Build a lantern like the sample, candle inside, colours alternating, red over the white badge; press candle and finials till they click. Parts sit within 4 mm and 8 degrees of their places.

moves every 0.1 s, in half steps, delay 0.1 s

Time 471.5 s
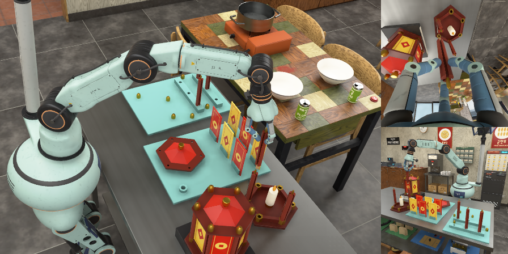C543 R579740505521597487597478493018t500484646i515508646m484509646e480688527

hold
hold
B500499500
B500495501
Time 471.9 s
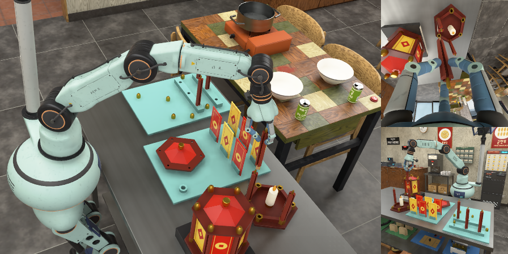C543 R579740504521597487597478493018t500484646i515508646m484509646e480688527

B500488502
B499481504
B499474505
R501500496 B499470505
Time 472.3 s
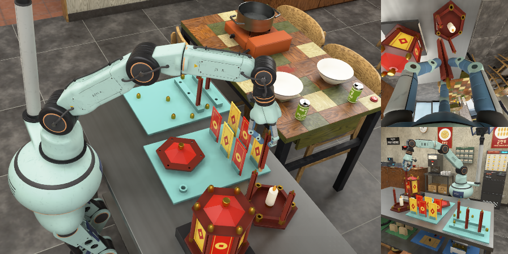C543 R582740501521597487597478494018t500484646i515508646m484509646e482688523

B499470505
B499472505
B499477505
B500483504
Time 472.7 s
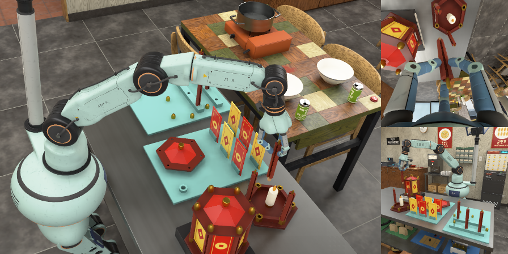C543 R588740491521597487597478495018t500484646i515508646m484509646e488688513

B500492502
hold
hold
hold
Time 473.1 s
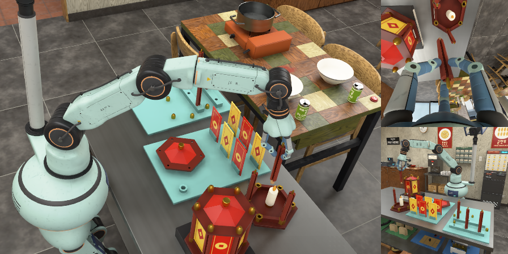C543 R589740490521597487597478496018t500484646i515508646m484509646e490688509

hold
hold
hold
hold
